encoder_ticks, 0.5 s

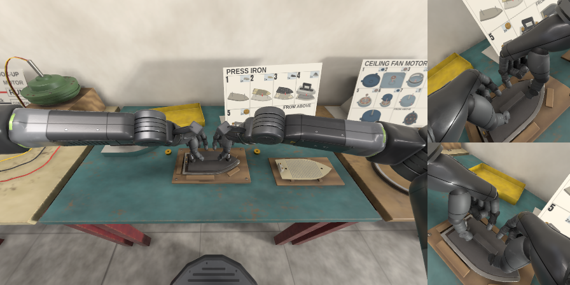R joints 100 39 -91 115 -116 55 -109, 490 -14 81, -12 32 -94, 94 35 0, 20, tips 15 23 125, 15 72 126, 6 43 74, -10 40 66, -22 39 60. L joints 115 41 -109 118 63 -46 83, 489 37 83, -9 -33 -94, -96 27 0, 20, tips 15 -23 124, 16 -71 125, 6 -43 74, -9 -40 66, -21 -39 60. Torso joints 178. Base. Head 0 37. Camera 165 0 479, 68 0 -73, 0 -100 0
3180,2492,1010,3357,730,2669,802,20,15,23,125,15,72,126,6,43,74,-10,40,66,-22,39,60,3351,2511,810,3394,2770,1525,2991,20,15,-23,124,16,-71,125,6,-43,74,-9,-40,66,-21,-39,60,178,0,0,2048,2048,2471

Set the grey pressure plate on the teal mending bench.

3139,2491,994,3351,684,2646,812,20,14,22,125,15,72,126,6,44,74,-10,40,65,-21,39,60,3298,2511,801,3390,2701,1542,3009,20,15,-23,124,15,-72,125,7,-43,74,-10,-40,66,-21,-39,60,178,0,0,2048,2048,2471
